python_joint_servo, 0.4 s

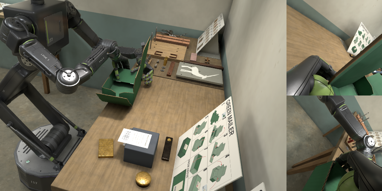R joints 61 15 -69 101 61 -69 -20, 435 85 876, 25 -3 -97, -2 100 -4, 74, tips 14 2 125, 21 91 126, 4 92 125, -12 92 122, -28 93 108. L joints 32 24 -23 76 96 -55 22, 563 77 887, -20 -96 -22, -97 17 15, 53, tips 27 15 122, 21 -54 126, 5 -53 126, -12 -76 122, -27 -89 109. Torso joints 382. Base. Camera 777 -1059 1507, -14 83 -54, 97 23 10
right.servo_j([1.069, 0.267, -1.196, 1.758, 1.066, -1.206, -0.348])
right.gripper.move(0.074)
right.move_thumb(0.014, 0.002, 0.125)
right.move_index(0.021, 0.091, 0.126)
right.move_middle(0.004, 0.092, 0.125)
right.move_ring(-0.012, 0.092, 0.122)
right.move_little(-0.028, 0.093, 0.108)
left.servo_j([0.561, 0.427, -0.394, 1.325, 1.677, -0.957, 0.391])
left.gripper.move(0.053)
left.move_thumb(0.027, 0.015, 0.122)
left.move_index(0.021, -0.054, 0.126)
left.move_middle(0.005, -0.053, 0.126)
left.move_ring(-0.012, -0.076, 0.122)
left.move_little(-0.027, -0.089, 0.109)
torso.move(0.382)
base.move(0.000, 0.000, 0.000)

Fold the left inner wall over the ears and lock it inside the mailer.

right.servo_j([1.057, 0.271, -1.195, 1.754, 1.067, -1.186, -0.363])
right.gripper.move(0.072)
right.move_thumb(0.015, 0.001, 0.124)
right.move_index(0.021, 0.088, 0.126)
right.move_middle(0.004, 0.087, 0.125)
right.move_ring(-0.012, 0.088, 0.122)
right.move_little(-0.028, 0.087, 0.109)
left.servo_j([0.551, 0.422, -0.393, 1.322, 1.676, -0.952, 0.363])
left.gripper.move(0.049)
left.move_thumb(0.014, 0.012, 0.123)
left.move_middle(0.005, -0.050, 0.125)
left.move_little(-0.027, -0.089, 0.110)
